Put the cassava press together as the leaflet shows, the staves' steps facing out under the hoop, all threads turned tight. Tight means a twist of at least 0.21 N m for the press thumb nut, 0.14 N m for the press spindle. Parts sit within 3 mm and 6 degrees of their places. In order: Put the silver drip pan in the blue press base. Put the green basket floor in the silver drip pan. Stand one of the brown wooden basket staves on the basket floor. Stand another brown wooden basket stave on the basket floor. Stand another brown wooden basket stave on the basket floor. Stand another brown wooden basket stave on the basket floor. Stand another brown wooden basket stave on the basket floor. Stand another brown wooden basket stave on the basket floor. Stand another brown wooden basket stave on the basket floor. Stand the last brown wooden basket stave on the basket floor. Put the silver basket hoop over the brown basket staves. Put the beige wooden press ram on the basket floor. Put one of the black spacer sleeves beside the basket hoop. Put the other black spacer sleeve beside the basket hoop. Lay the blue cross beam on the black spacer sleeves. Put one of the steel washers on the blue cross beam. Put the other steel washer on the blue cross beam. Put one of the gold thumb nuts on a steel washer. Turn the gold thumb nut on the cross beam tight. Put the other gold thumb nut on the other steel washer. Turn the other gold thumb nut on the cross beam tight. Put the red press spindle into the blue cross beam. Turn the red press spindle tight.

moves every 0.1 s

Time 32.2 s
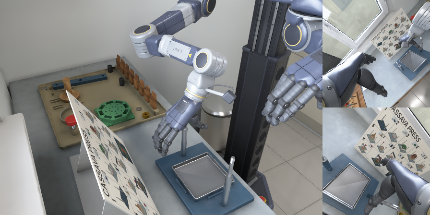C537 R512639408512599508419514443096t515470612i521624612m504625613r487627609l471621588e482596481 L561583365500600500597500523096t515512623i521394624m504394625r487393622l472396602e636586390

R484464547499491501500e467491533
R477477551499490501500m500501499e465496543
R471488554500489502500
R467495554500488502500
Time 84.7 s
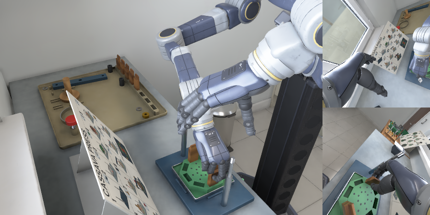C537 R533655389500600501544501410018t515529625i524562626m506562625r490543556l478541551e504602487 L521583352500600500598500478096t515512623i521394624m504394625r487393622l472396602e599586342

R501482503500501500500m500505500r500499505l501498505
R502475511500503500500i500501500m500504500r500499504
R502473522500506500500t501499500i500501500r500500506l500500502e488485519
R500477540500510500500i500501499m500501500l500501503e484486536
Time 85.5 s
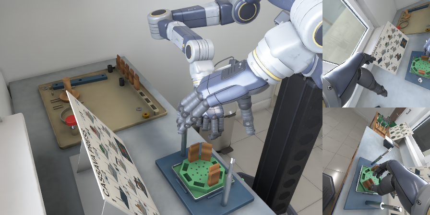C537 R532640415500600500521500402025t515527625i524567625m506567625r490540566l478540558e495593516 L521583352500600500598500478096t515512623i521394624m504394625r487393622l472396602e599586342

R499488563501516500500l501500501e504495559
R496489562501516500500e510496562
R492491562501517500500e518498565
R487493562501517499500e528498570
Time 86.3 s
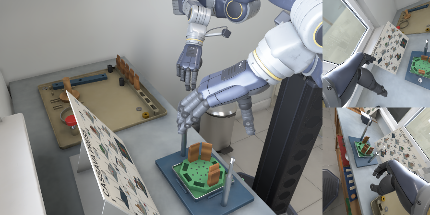C537 R521633472500600499466499406025t515527625i524567625m506567625r490540566l479540559e522592575 L521583352500600500598500478096t515512623i521394624m504394625r487393622l472396602e599586342

R468503554500517500500e569500541
R464505552500518500500e563502529
R461507550501518500500e549503517
R458510547501517500500e534502509
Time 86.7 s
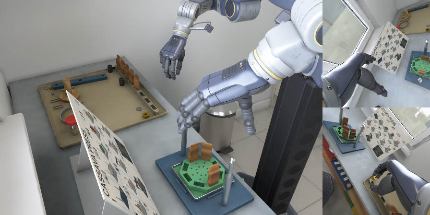C537 R505635495500600499442499419025t515527625i524567625m506567625r490540566l479540559e549592589 L521582352500600500598500478096t515512623i521394624m504394625r487393622l472396602e599586342

R456511544501516500500e521503505
R455512541500516500500e510505501
R454512540500516501500e504506500
R455513540501516501500e498505499
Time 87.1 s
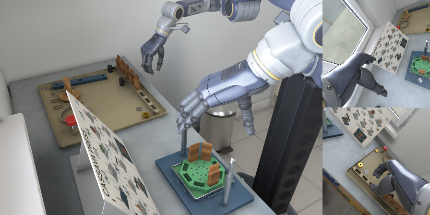C537 R485641513501600499424500435025t515527625i524567625m506567625r490540566l479540559e555595590 L521583352500600500598500478096t515512623i521394624m504394625r487393622l472396602e599586342

R457512538501515501500e493504498
R463512532500513501500e490505496
R472512525500510501500
R485514514
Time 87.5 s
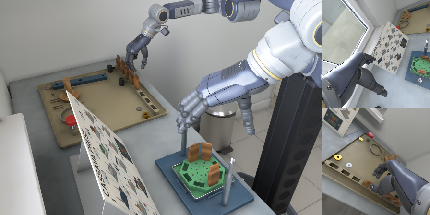C537 R468647527500600499413500451025t515527625i524567625m506567625r490540566l479540559e553597589 L521582352500600500598500478096t515512623i521394624m504394625r487393622l472396602e599586342

R495515505501502500500
R500509501
R501502500
R501499500500500501500
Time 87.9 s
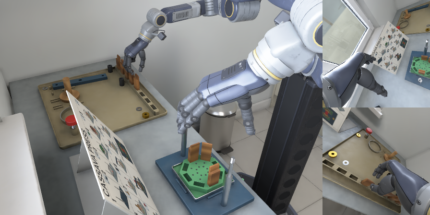C537 R467651529500600500412500453025t515527625i524567625m506567625r490540566l479540559e552599588 L521583352500600500598500478096t515512623i521394624m504394625r487393622l472396602e599586342

hold
R501500500
hold
hold
hold
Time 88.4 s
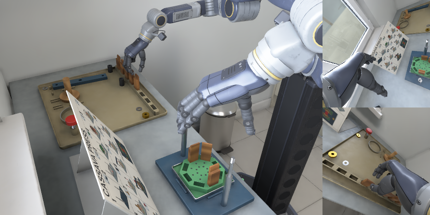C537 R467651529500600500412500453025t515527625i524567625m506567625r490540566l479540559e552599588 L521583352500600500598500478096t515512623i521394624m504394625r487393622l472396602e599586342

R501505500
R501512499
R501517499
R501520499t500505500i500497500m500496500
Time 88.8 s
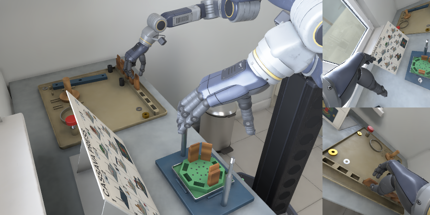C537 R467657528500600500412500453025t515527625i524567625m506567625r490540566l479540559e553602587 L521583352500600500598500478096t515512623i521394624m504394625r487393622l472396602e599586342

R501518500t500506500i500496500m500495500e499507497
R501514500m500495500
R501507500t500505500i500496500m500495500
Rt500505500i500496500m500495500
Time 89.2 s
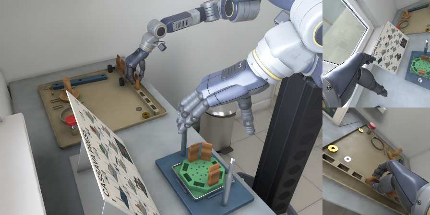C537 R467662528500600500412500453013t516534625i524562625m506561626r490540566l479540559e553605587 L521583352500600500598500478096t515512623i521394624m504394625r487393622l472396602e599586342

R501500501t500505500i500496500m500495500
Rt500500499i500496500m500500499
Rt500506498i500499499m500497498
Rt501513496i499497499m499494497r500500498l500500498
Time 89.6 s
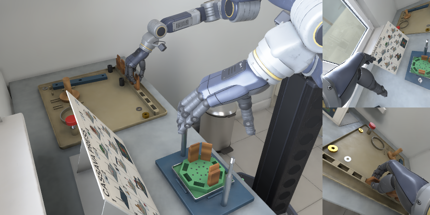C537 R467662528500600500412500453011t515533625i524560625m507560625r490540566l479540559e553605587 L521583352500600500598500478096t515512623i521394624m504394625r487393622l472396602e599586342

Rt501518494i499495498m499492497r500500497
Rt501517494i499493498m499491497l501500497
R501498500r500500497
R500490500m500491496r500500497l501501498
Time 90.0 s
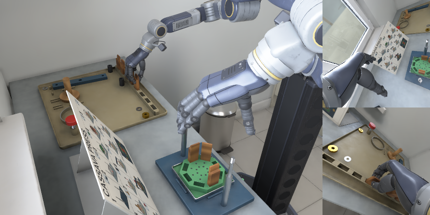C537 R467662528500600500412500453009t515536624i524560625m506560626r490540563l479540556e553605587 L521583352500600500598500478096t515512623i521394624m504394625r487393622l472396602e599586342

R501482498l500500498
R502478489500502500500r500500497l500500498
R503476476500504500500
R505480460500506500500r500501497l500501498e472495493
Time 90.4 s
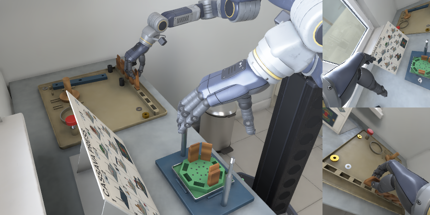C537 R467652521500600500410500457009t515536624i524560625m506560626r490540559l479540554e550602587 L521582353500600500598500478096t515512623i521394624m504394625r487393622l472396602e599586342

R506486447500509500500e460501485
R507488440500510500500e451506476
R507488438500510500500r500501498l500501498e446507469
R509489438500511500500e444506460
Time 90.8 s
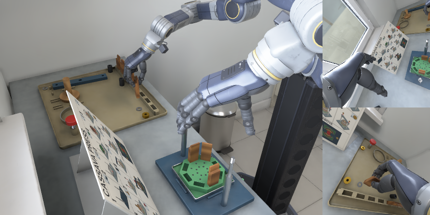C537 R470647494500600500405500470009t515536624i524560625m506560626r490541557l478541551e530603577 L521583352500600500598500478096t515512623i521394624m504394625r487393622l472396602e599586342

R512490439500511500500e446505453
R515493440500511500500r499502499e449503445
R517495440500511500500e454502438
R519496440499510500500e463502432
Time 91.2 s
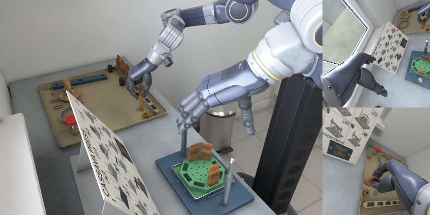C537 R477644467500600500401500487009t515536624i524560625m506560626r490543556l478542551e508605553 L521583352500600500598500478096t515512623i521394624m504394625r487393622l472396602e599586342

R521498440500510500500e470500428
R523499441500511500500e479501425
R524499441500511500500e488501424
R524500441500510500500e497499425
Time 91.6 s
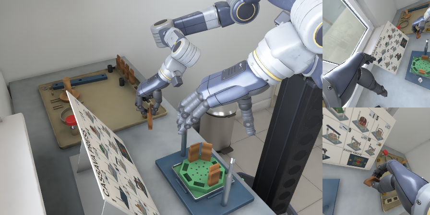C537 R486644441500600500400500504009t515536624i524560625m506560626r490543556l478542551e498605520 L521583352500600500598500478096t515512623i521394624m504394625r487393622l472396602e599586342

R524500442499510500500e505496427
R524499442499510501500e512495430
R526499444499510501500e519494432
R535499451499509500500e524494440
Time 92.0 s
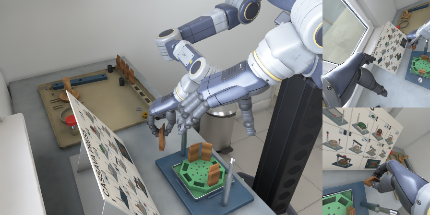C537 R498644416500600500402500519009t515536624i524560625m506560626r490543556l478542551e503603489 L521583352500600500598500478096t515512623i521394624m504394625r487393622l472396602e599586342

R542500461500508500500
R540501473500507500500
R532503484499505500500
R519510493
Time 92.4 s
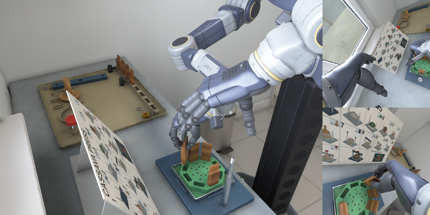C537 R513645405500600500404500528009t515536624i524560625m506560626r490543556l478542551e514603471 L522583352500600500598500478096t515512623i521394624m504394625r487393622l472396602e599586342

R507514498t502515495i498492497
R502510501
hold
hold
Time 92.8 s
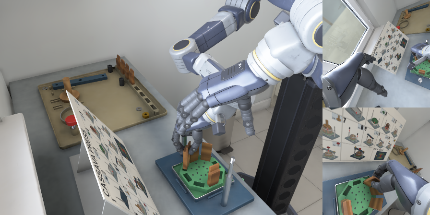C537 R514649404500600500404500528009t516536624i523560625m506559625r490543556l478542551e516605471 L521583352500600500598500478096t515512623i521394624m504394625r487393622l472396602e599586342

hold
hold
R500499501
hold
hold
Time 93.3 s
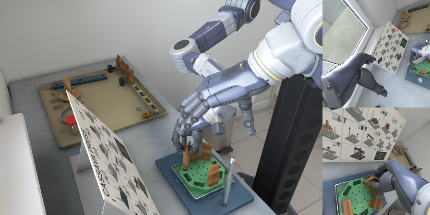C537 R514649404500600500404500528009t516536624i523560625m506559625r490543556l478542551e516605471 L521583352500600500598500478096t515512623i521394624m504394625r487393622l472396602e599586342

R501500501500499500500
R500500501501498501500
R500501502501498501500
R500501502500497501500
